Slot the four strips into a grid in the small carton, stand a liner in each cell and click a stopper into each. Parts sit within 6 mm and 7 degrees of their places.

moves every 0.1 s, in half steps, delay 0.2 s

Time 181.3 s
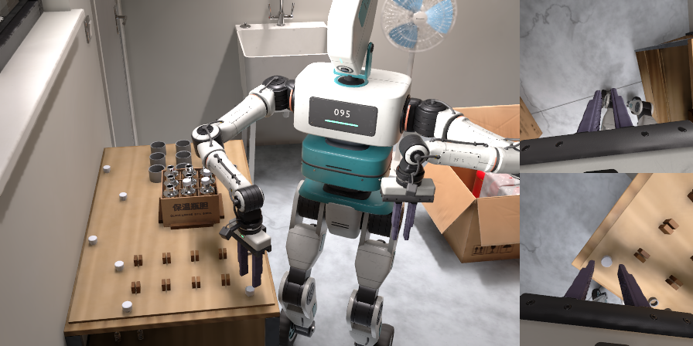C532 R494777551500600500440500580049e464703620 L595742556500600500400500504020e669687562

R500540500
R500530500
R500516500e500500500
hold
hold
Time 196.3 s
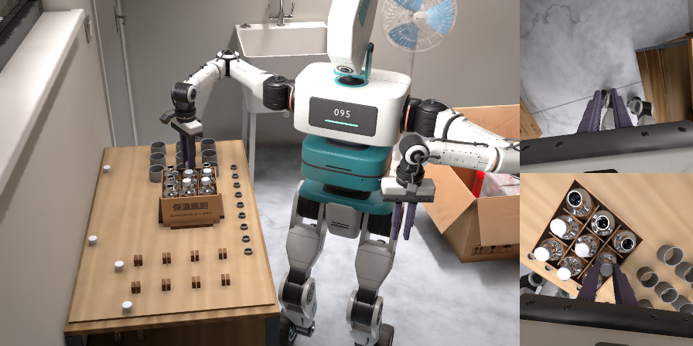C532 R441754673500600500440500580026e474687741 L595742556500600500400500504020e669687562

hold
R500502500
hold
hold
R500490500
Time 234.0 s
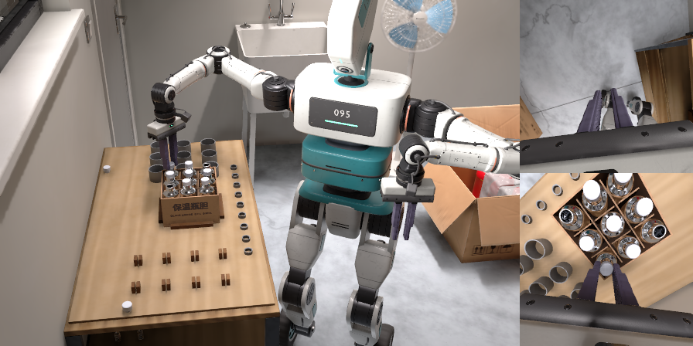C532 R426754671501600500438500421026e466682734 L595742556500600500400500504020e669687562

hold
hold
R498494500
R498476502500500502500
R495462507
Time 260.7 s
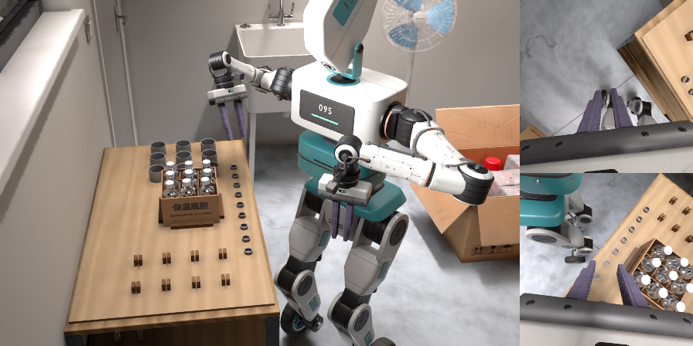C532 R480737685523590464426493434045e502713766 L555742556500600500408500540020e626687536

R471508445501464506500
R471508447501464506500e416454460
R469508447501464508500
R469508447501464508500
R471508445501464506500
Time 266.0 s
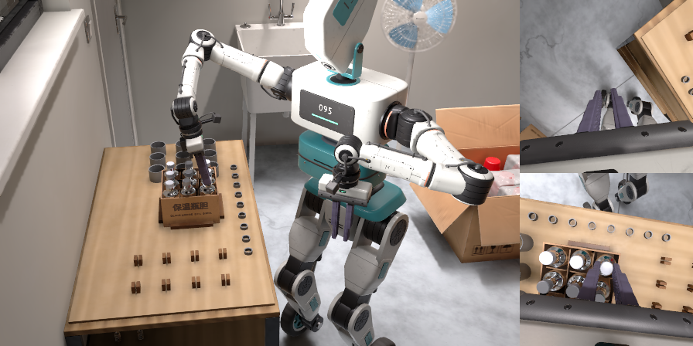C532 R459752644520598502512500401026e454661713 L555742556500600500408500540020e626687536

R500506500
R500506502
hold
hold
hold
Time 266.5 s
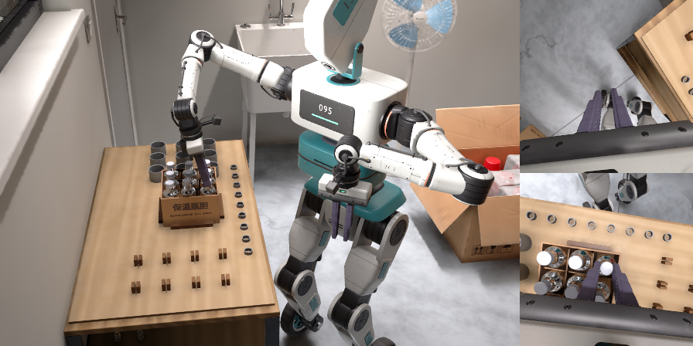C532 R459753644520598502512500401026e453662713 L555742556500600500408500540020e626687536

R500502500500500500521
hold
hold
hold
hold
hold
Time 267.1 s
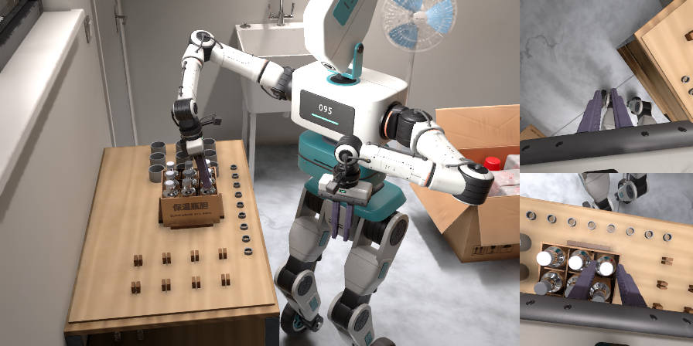C532 R459754644520598502512500401047e453662713 L555742556500600500408500540020e626687536

R500490500
R500470500500502500500
R498460500500508502500
R494464499502518502500
R490474499504526501500
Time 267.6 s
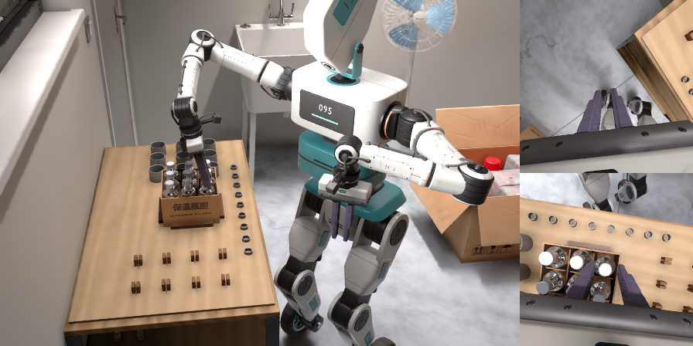C532 R459749644520598502511500401047e454660715 L555742556500600500408500540020e626687536

R488484498504532501500
R488490498504536501500
R486492500504538501500
R486494500504536501500
R486498498504536501500
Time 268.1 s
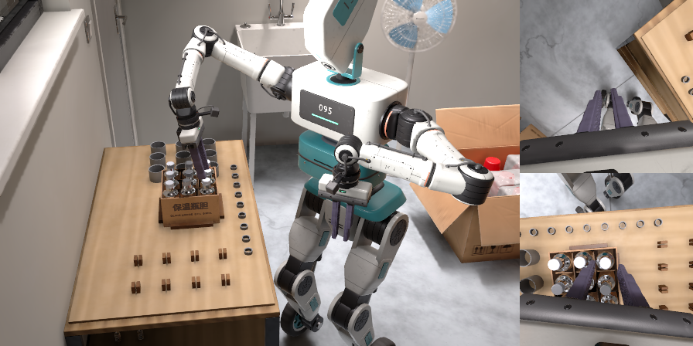C532 R456744644519598500482503402047e456658716 L555742556500600500408500540020e626687536

R486500498504536501500
R486500500504536501500
R486500500504538501500
R486500500506538501500
R486500498506536501500
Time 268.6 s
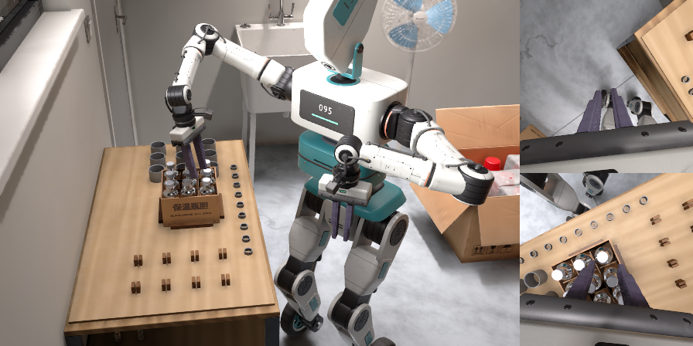C532 R452743644517599497449506414047e456657716 L555742556500600500408500540020e626687536

R486500498504536503500
R488500500504536503500
R488500500504536501500
R486500500504536501500
R486500500504536501500
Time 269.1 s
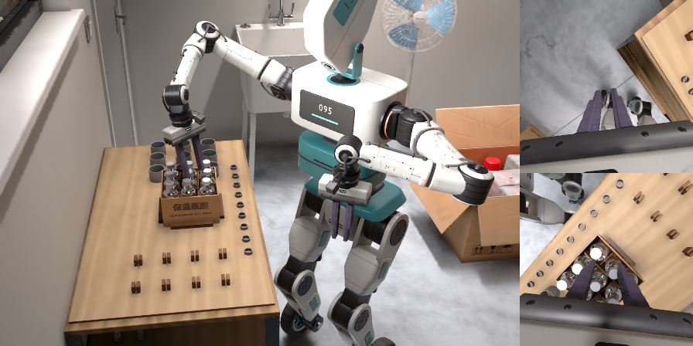C532 R448743644514599497423509437047e457654715 L555742556500600500408500540020e626687536

R486500500504538501500
R486500500504538501500
R486500500504536501500
R486500500504532501500
R490500499504528501500
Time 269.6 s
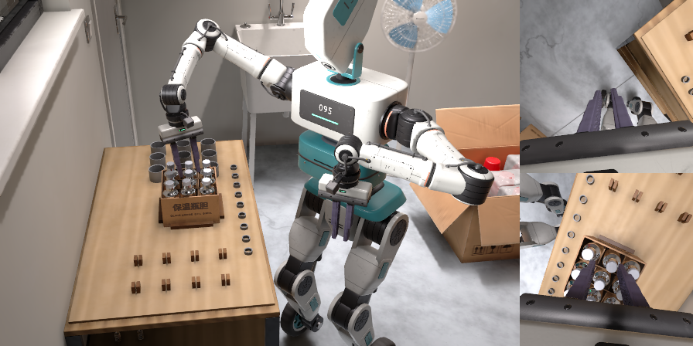C532 R444743644511599496404510472047e458652714 L555742556500600500408500540020e626687536

R492500499502520502500
R496500501502512502500
R498500500
hold
hold
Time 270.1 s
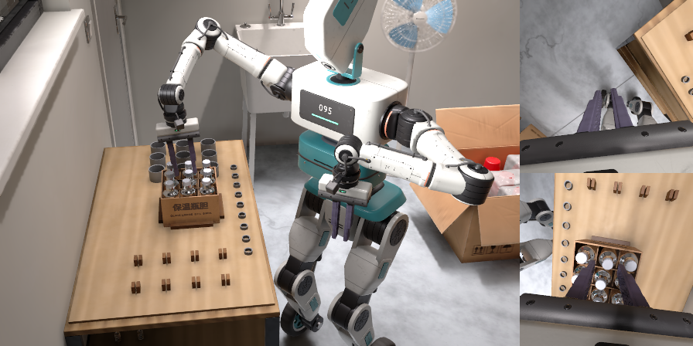C532 R442743644509600497401509489047e458651713 L555742556500600500408500540020e626687536

hold
R500516502498500500500
R500530502
R500534502
R500532500
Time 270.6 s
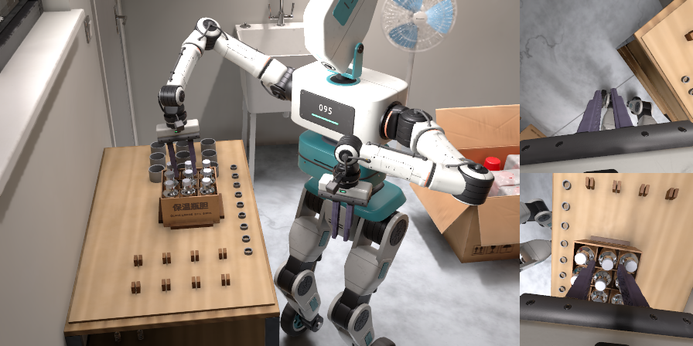C532 R442747644509599496401509488047e458652713 L555742556500600500408500540020e626687536

R500528500
R500524500
R500514500
hold
hold
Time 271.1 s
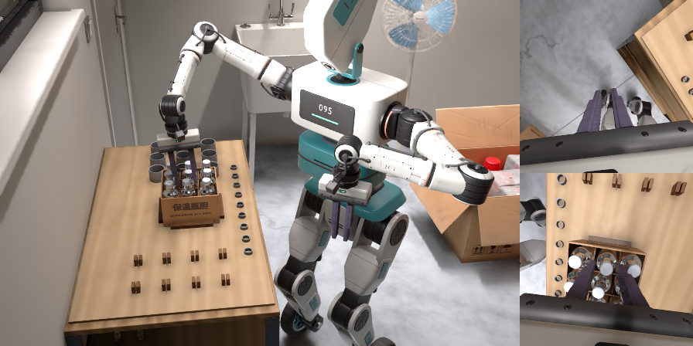C532 R442753644509599496401509488047e456654711 L555742556500600500408500540020e626687536

R500500500500500500460
R500500500500500500460
R500500500500500500460
hold
R500500500500500500470
hold
R500498500
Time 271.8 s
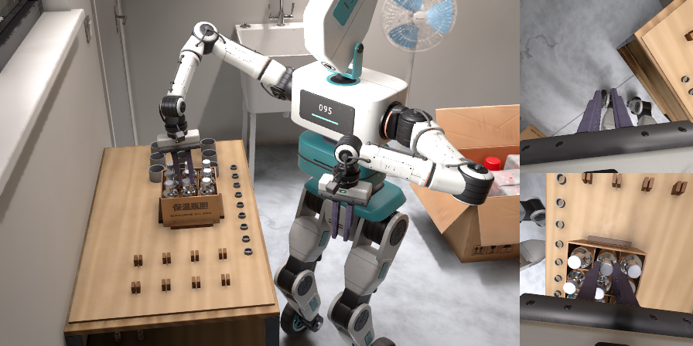C532 R442753644509599496401509488026e456654711 L555742556500600500408500540020e626687536

R500492500
R500488500
R502490498500500502500
R504496498501500504500
R504498498502500504500
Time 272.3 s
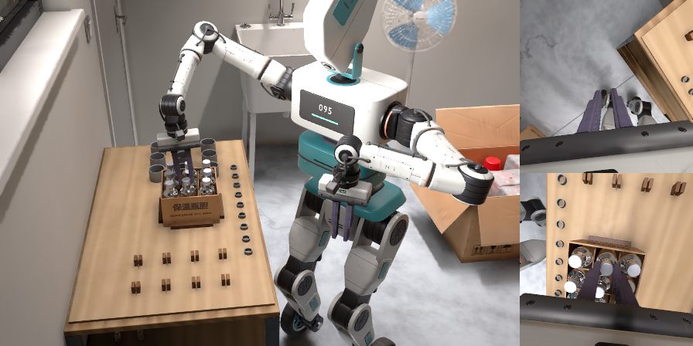C532 R442752644509600496401508488026e457654712 L555742556500600500408500540020e626687536

R502498498503500506500
R502498498503500506500
R504500499502500504500
R504500498502500504500
R504500498501500506500
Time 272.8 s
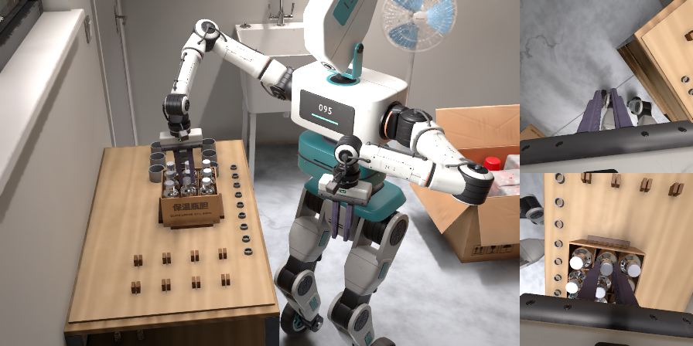C532 R443752643504600498401504489026e457651710 L555742556500600500408500540020e626687536

R504498498501500506500
R504498499502500504500
R502500500
hold
R500502500
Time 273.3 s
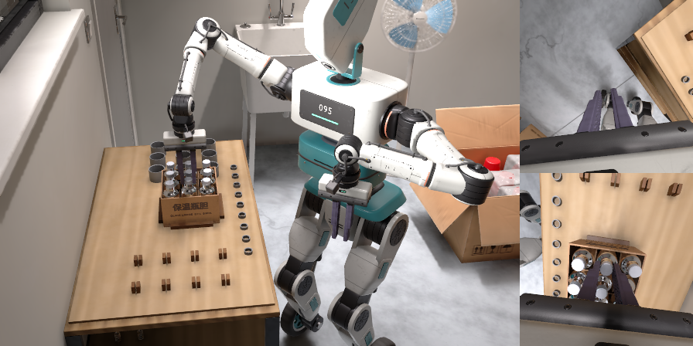C532 R444751643500600500401500489026e458649708 L555742556500600500408500540020e626687536

R500504500
R500506500
R500506500
R500506500
R500506500
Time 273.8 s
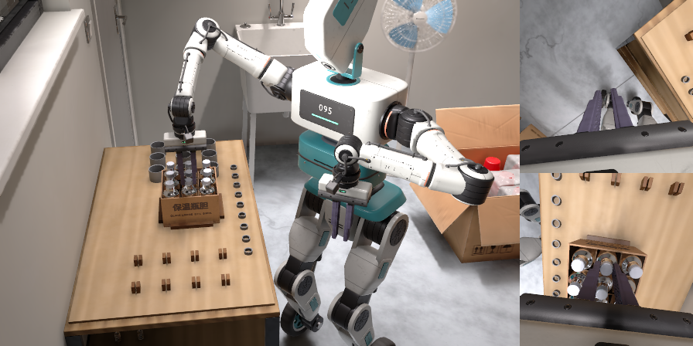C532 R444753643501600500401501489026e458650707 L555742556500600500408500540020e626687536

hold
hold
R500502500500500500520
hold
hold
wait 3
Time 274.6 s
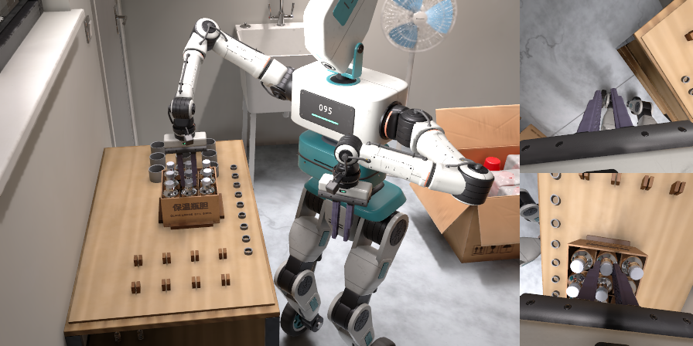C532 R444754643500600500401500488034e458650707 L555742556500600500408500540020e626687536

R500496500
R500478500
R504460499
R520448499
R542446497
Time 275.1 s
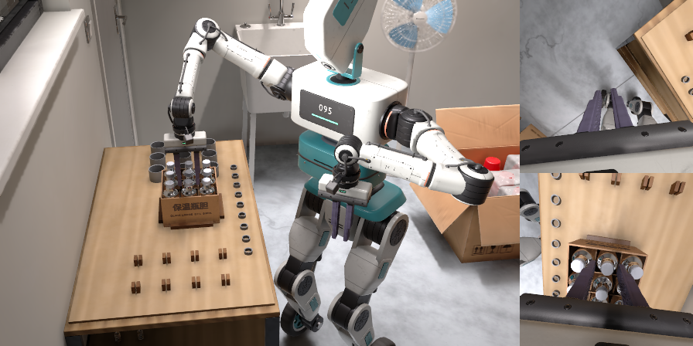C532 R444749643500600500401500489046e459649709 L555742556500600500408500540020e626687536

R570458493
R594470492e518476502
R602476491500500500500e512482498
R602476491e505490495
R598476492e503494490
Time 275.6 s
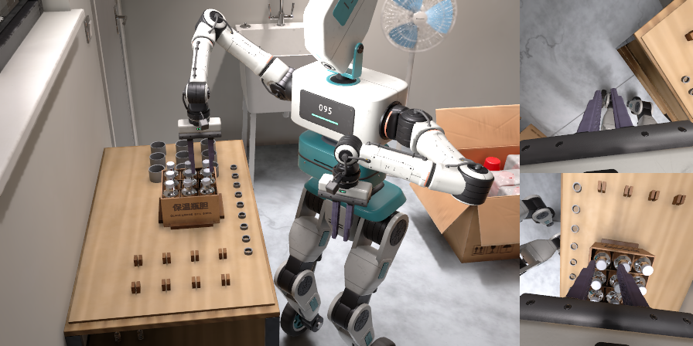C532 R464739641500600500401500489046e463642710 L555742556500600500408500540020e626687536

R590480495e496502484
R570486495e498500484
R546490496e502494486
R522494497
hold
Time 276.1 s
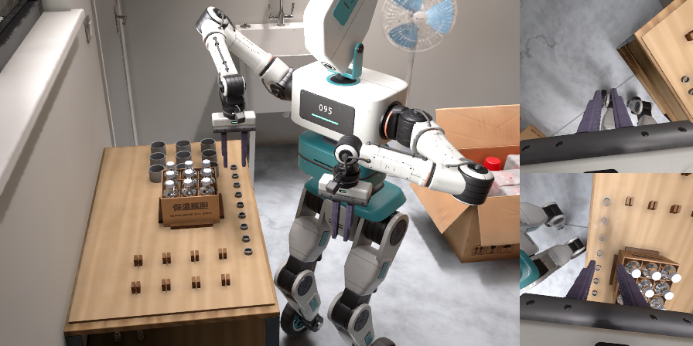C532 R485734639499600500401499489046e464640707 L555742556500600500408500540020e626687536

R502502500
hold
R500500500
hold
hold
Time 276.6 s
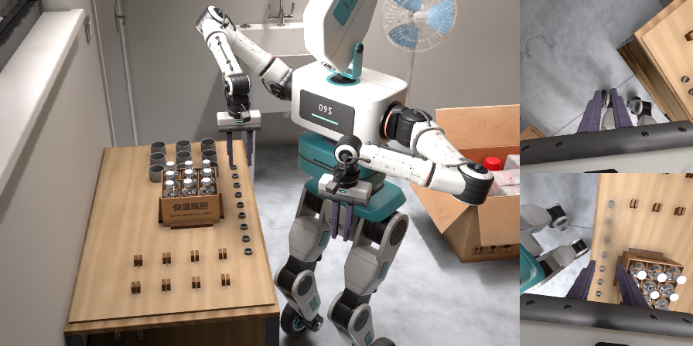C532 R486733639500600500401500488046e464640706 L555742556500600500408500540020e626687536

hold
hold
hold
hold
hold
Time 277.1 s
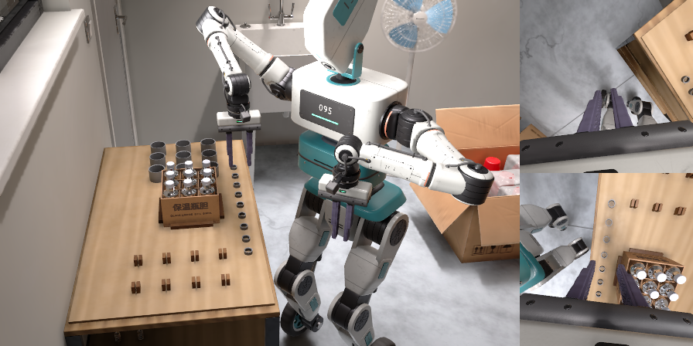C532 R486733639500600500401500489046e464640707 L555742556500600500408500540020e626687536

hold
hold
hold
hold
hold
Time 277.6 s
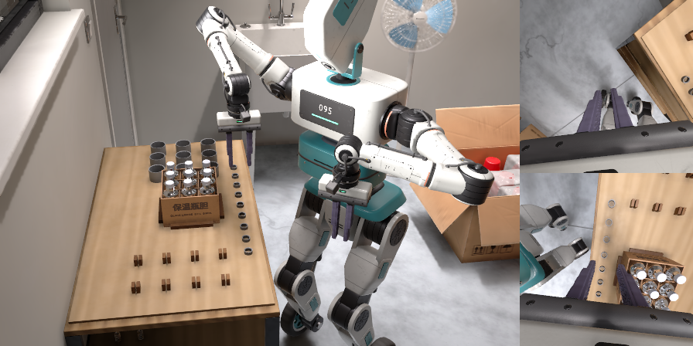C532 R486733639500600500401500489046e464640707 L555742556500600500408500540020e626687536

done
